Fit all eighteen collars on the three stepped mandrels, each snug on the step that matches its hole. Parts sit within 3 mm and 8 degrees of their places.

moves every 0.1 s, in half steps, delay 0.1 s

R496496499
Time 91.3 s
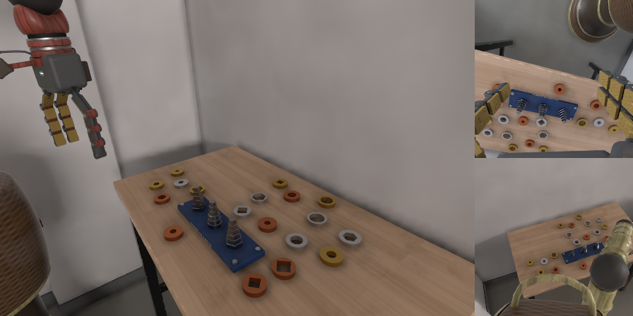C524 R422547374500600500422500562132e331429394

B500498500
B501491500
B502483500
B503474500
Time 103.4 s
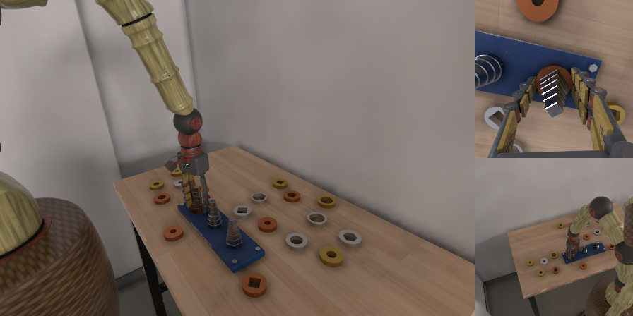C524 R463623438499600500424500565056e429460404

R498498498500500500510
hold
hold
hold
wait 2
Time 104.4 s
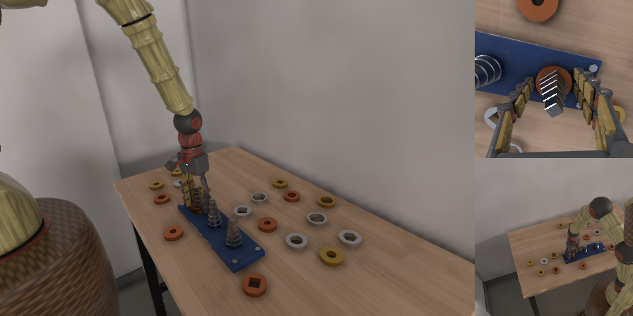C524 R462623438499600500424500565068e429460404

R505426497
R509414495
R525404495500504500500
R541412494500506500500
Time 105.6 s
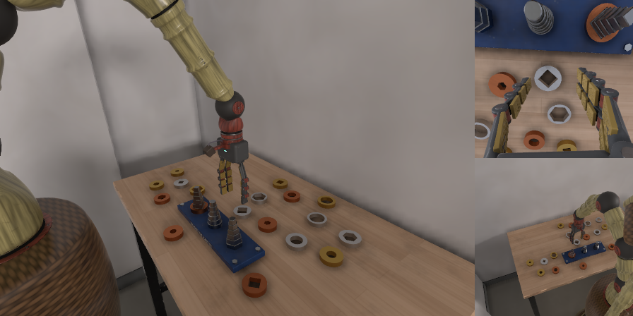C524 R494615435499600500437500578076e440461397

R514530498500502498500
R506518499500502498500
hold
hold
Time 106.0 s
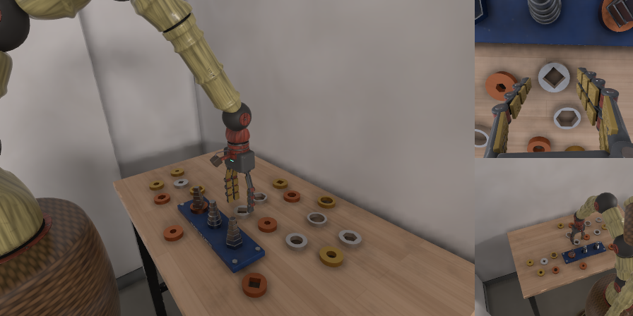C524 R498621435499600500439500579076e446467399

hold
hold
R498498500
R496498499
hold
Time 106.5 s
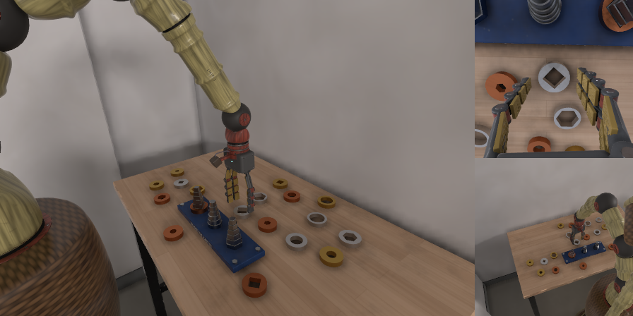C524 R498621435500600500438500579076e446467399

R496496499
hold
hold
R500514500
R502530500500500500464
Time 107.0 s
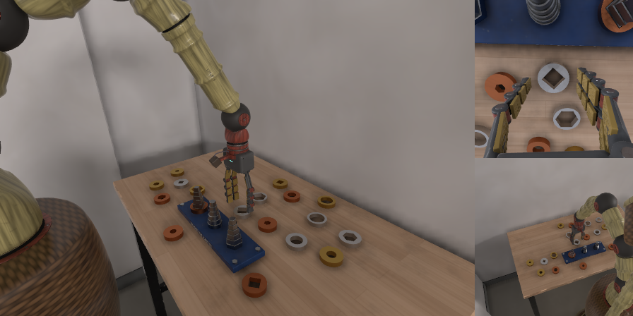C524 R497621435500600500438500579076e446467399

R502530500
R500518500
R498506500
hold
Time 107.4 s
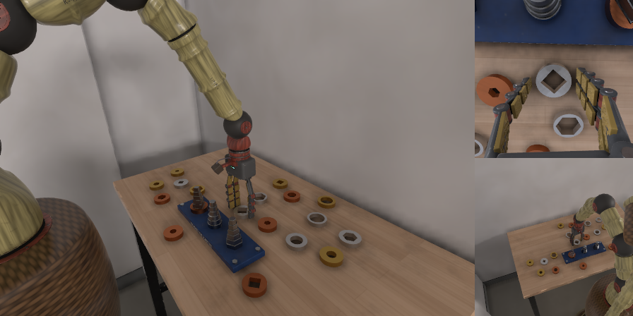C524 R498627435499600499438500579071e448472401

hold
hold
hold
R498476500
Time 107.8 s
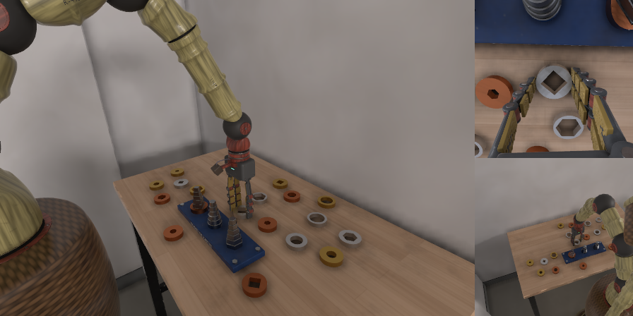C524 R498628435500600500438500579057e448472401

R494452499
R484430500
R470420500500502500500
R455416504500504500500
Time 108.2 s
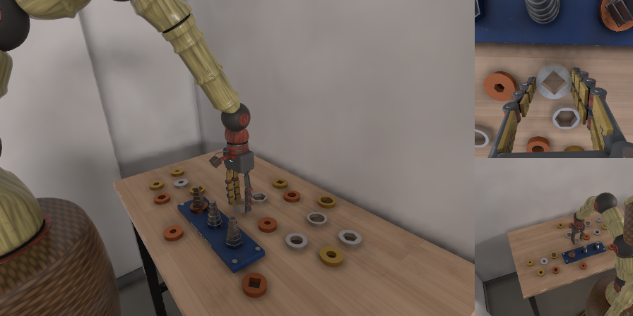C524 R497619435500600500438500579056e444466399

R440420508500504502500
R424432509500504502500
R416446510500506502500
R412462508
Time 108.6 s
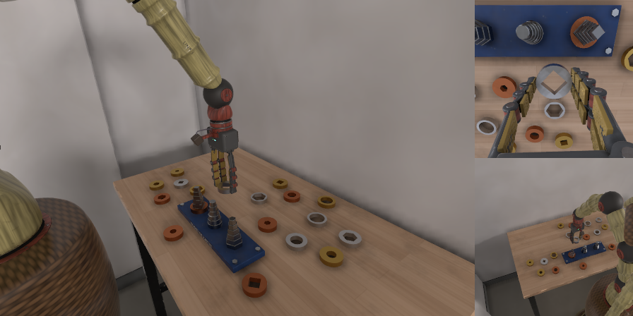C524 R484603436500600500441500581056e431453394

R416476508500504502500
R428490506
R445502504499502504500
R467508501
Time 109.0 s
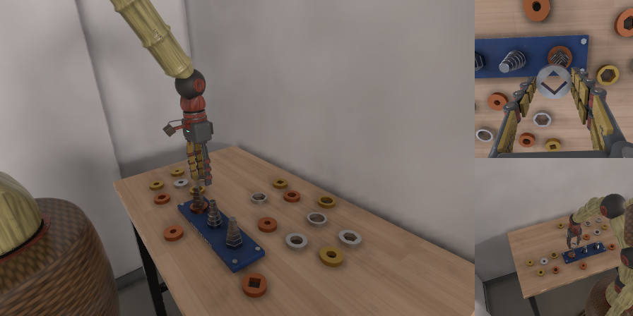C524 R467597438501600500443500582056e420446393

R486508500
R496502497500500500500
hold
hold
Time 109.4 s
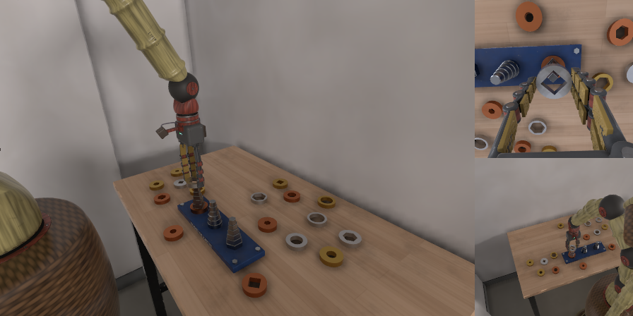C524 R462600439499600499444500583056e419446394

hold
hold
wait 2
R503498496
hold
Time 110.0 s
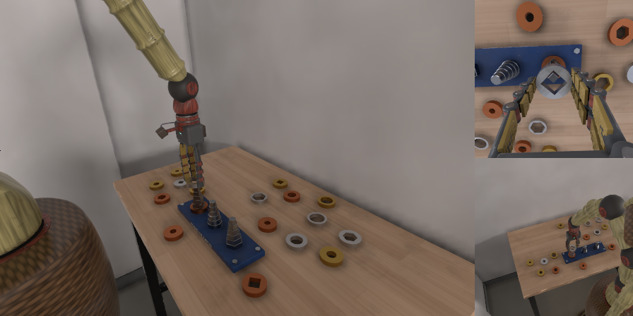C524 R462599439499600499444500583056e418446394

hold
R498496498
hold
R498504498
R498516498
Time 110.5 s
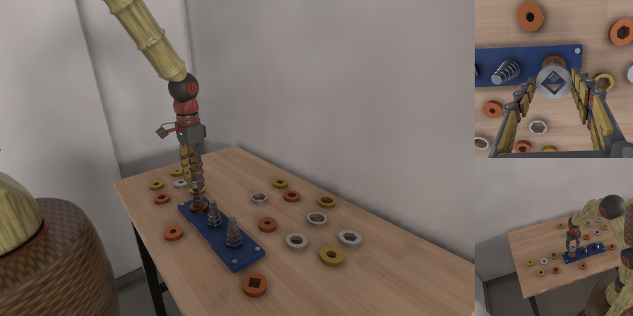C524 R463600438499600500444500583056e419446394

R500532498
R500544498e530526531
R499550496e530528531
R498544498e525530526
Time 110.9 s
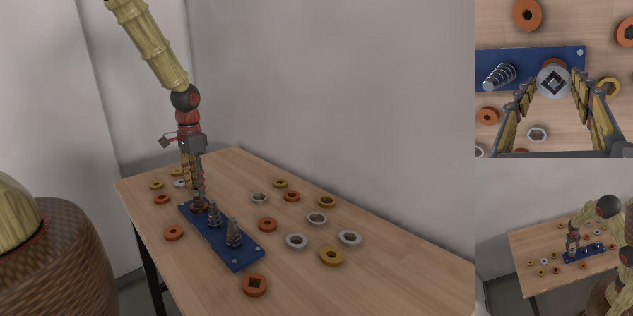C524 R463608439499600499444500583056e422450397

R498532498e517526521
R498516498e512518514
R499508496e509512509
Re505508507
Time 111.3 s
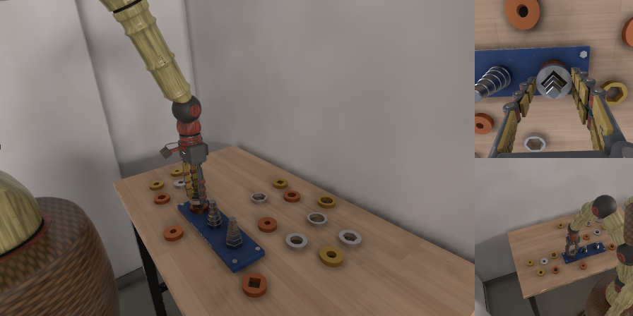C524 R463615439499600499444500583056e426454401

hold
hold
R500502498
R500506498
R500510498
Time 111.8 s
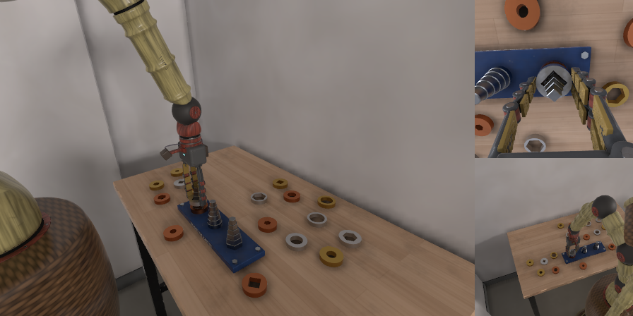C524 R463616438499600499444500583056e426455401

R500510500
R500510498
R498508498
R498506498
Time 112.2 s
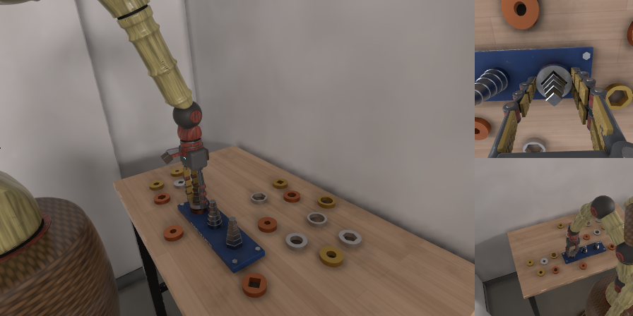C524 R463619438499600499444500583056e428457403

hold
R500500498
hold
hold
R500496498
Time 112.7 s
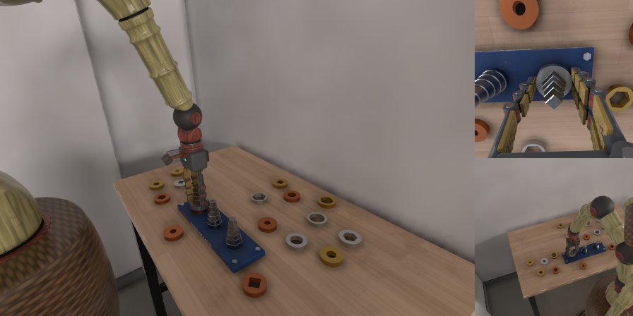C524 R463620439499600499444500583056e428458403

hold
hold
hold
R498498498500500500510
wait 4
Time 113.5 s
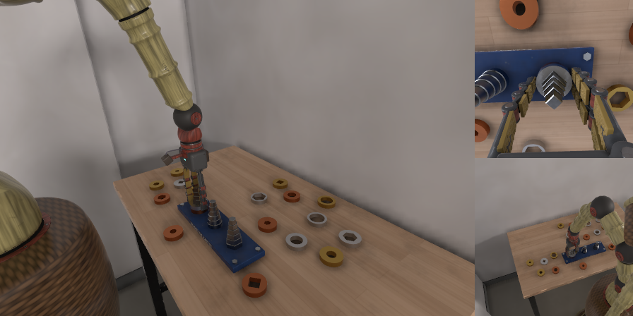C524 R463620438499600499444500583062e428458403

R500496498
hold
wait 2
R501474496500500498510
R501448494
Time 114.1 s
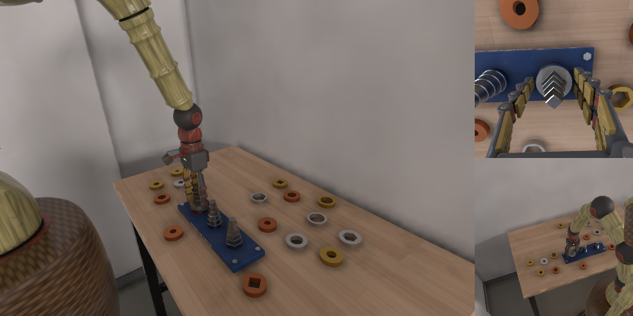C524 R463620439499600499444500583066e428458403

R504424486
R510414475
R520410460
R530414446500502502500
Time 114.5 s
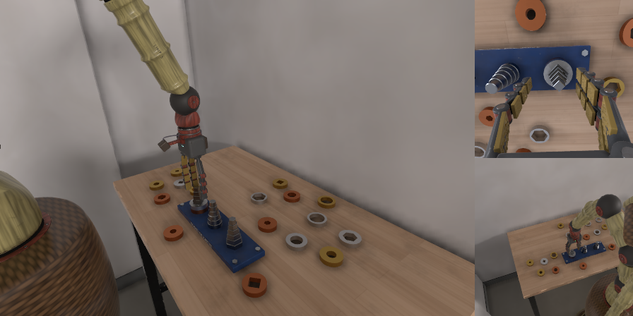C524 R464606436500600500444500583076e422449395

R539428427
R545446413
R548466404
R552482402498502500500
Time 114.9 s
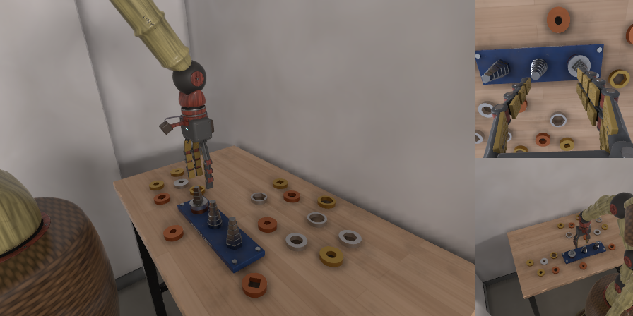C524 R472590421500600500444499583076e418440382

R553498400
R553510400
R550520402498502498500
R548528402
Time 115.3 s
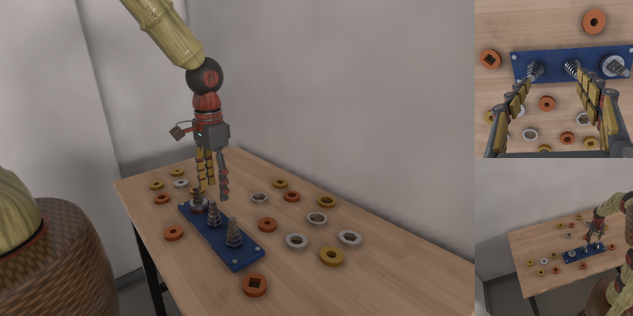C524 R483589401499600501445499584076e422440373

R546538405
R545546409498502500500
R543556413
R540562419
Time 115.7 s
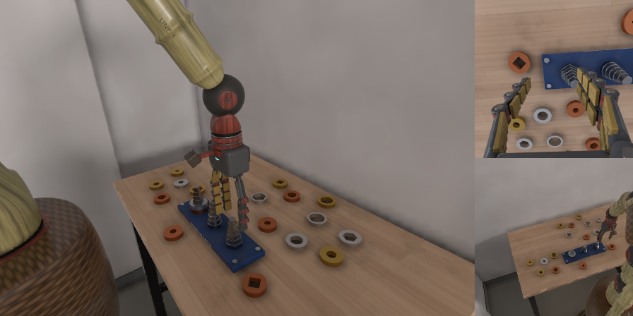C524 R494597381499600501446499584076e433445366

R534568432
R526570445498502498500
R516566462
R507554477
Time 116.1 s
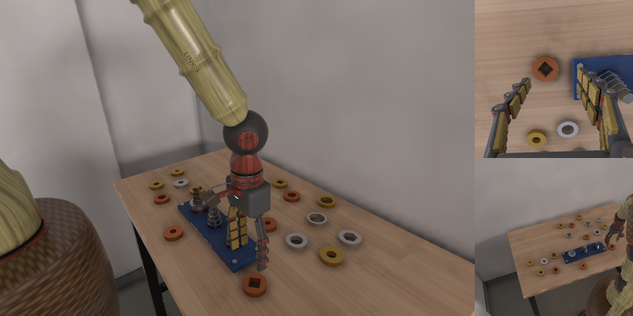C524 R502612366499600501447499585076e446455360

R501536490
R498520498
hold
R498500500
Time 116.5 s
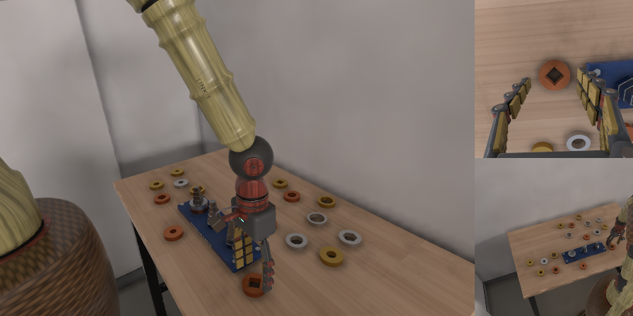C524 R504621363499600500447499585076e452461359

hold
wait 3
R496496499
R494494501
hold
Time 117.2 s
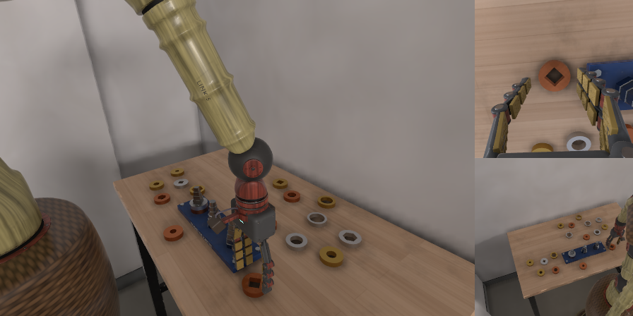C524 R504621363500600500447500585076e452461359

hold
R498498500
hold
R498506500
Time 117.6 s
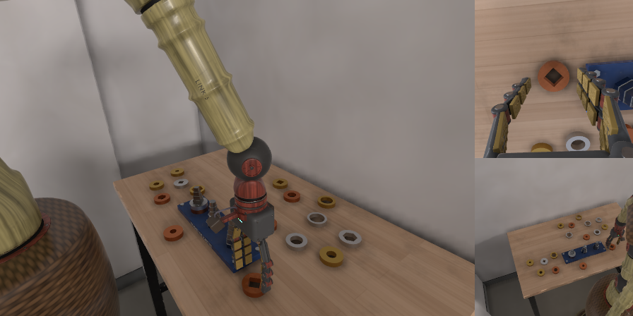C524 R503621363500600500447500585076e452461359

R498522500500502498500
R496530499500502498464
R496524499
R498512500500500500500
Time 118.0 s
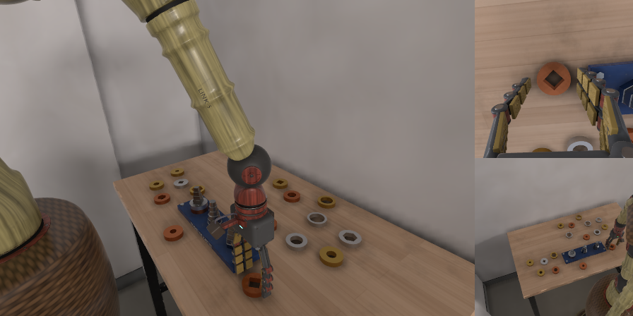C524 R503626363500600500448500585076e454464359

hold
R496498499
hold
hold
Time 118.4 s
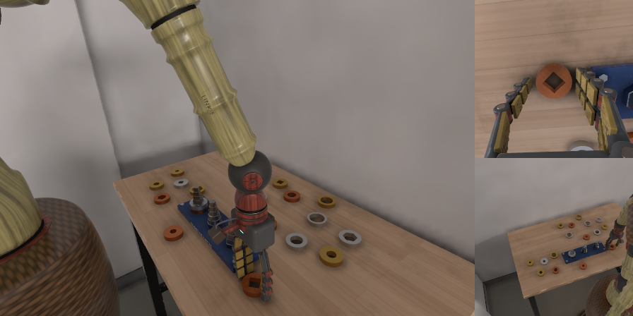C524 R503628363500600500448500585069e455465359

hold
hold
hold
hold
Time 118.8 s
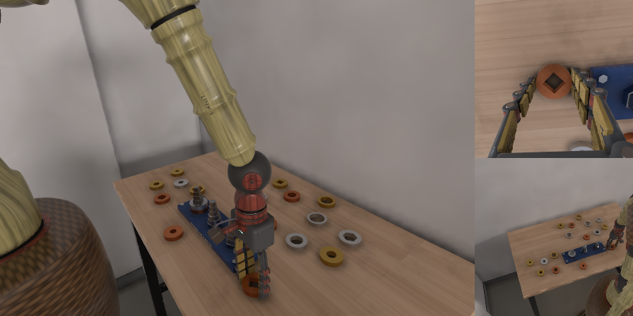C524 R503628363500600500448500585057e455465359

R498474502
R495448505
R492422513
R485410522
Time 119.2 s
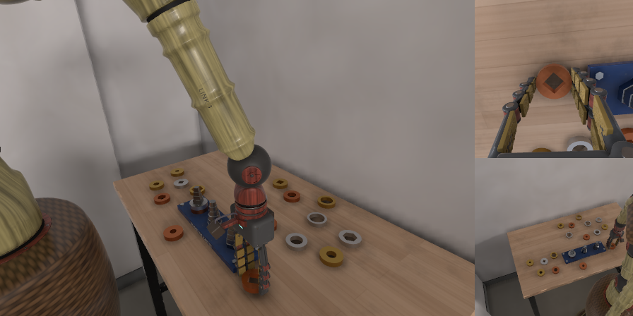C524 R503623364500600500448500585057e452462359

R479406537
R468412554
R462426571
R456440581500498500500
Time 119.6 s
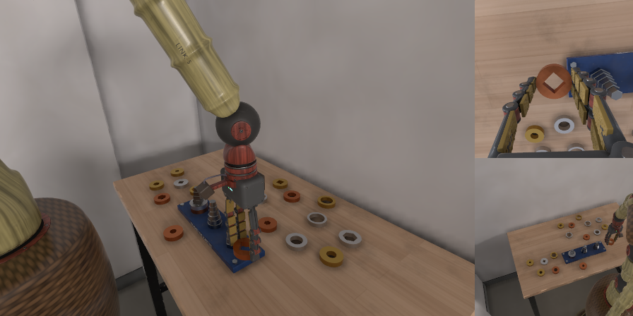C524 R499605371501600500448500585057e439449363

R451454588
R449466592502498502500
R448476596
R446486595502496500500
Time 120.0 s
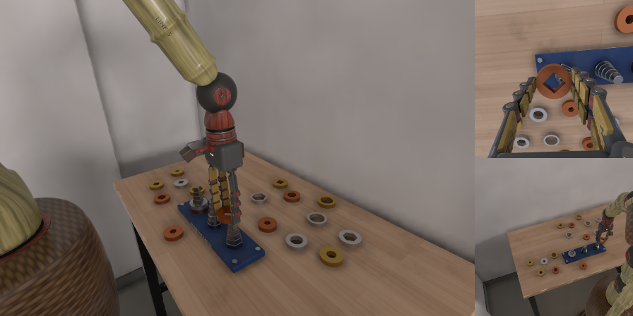C524 R489595390501600499447501585057e427443370

R446492597502496500500
R446498597
R446504597
R448508596502498500500
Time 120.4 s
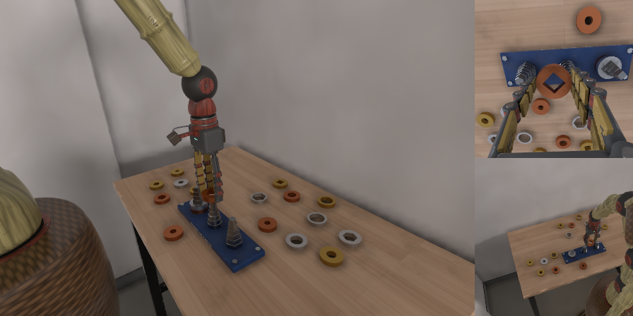C524 R477593411501600499446501584057e421442378

R451512590
R454514582504498503500
R462514565
R473510551
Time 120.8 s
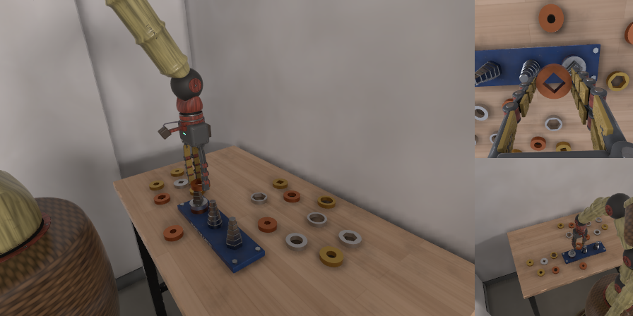C524 R467597430500600499445501583057e419444388

R481506532502500500500
R490504517
hold
hold
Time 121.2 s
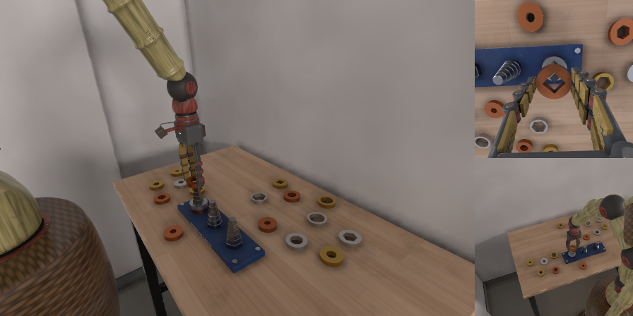C524 R463599438500600500444500583057e418446393

hold
R498496498
R498496498
R501496496
R501496496
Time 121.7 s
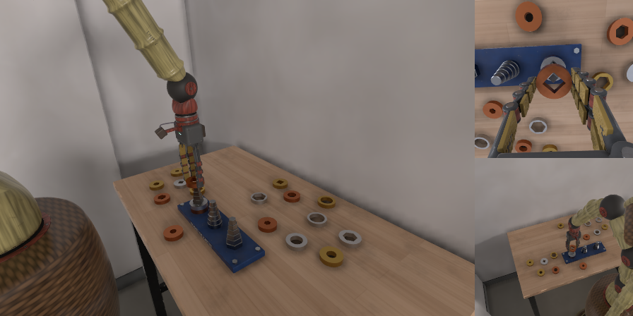C524 R462599439500600500444500583057e418446393

hold
hold
R498510498
R498524498
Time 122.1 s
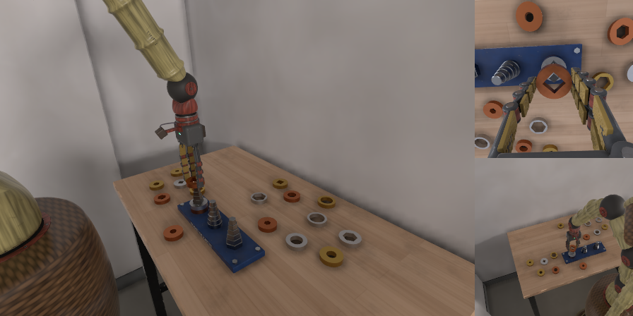C524 R462600438500600500444500583057e418446393

R500540498
R502544498
R499540496
R498528498
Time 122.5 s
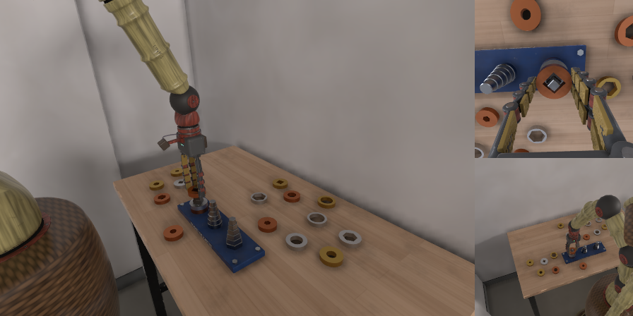C524 R463609438500600500444500583057e422451397

R498518498
R500512498
R498512498
R498512498
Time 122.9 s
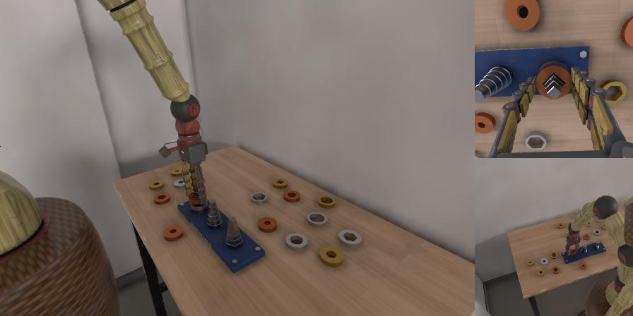C524 R462614438500600500444500583057e425454400

R498508498
R498504498500500500500
hold
hold
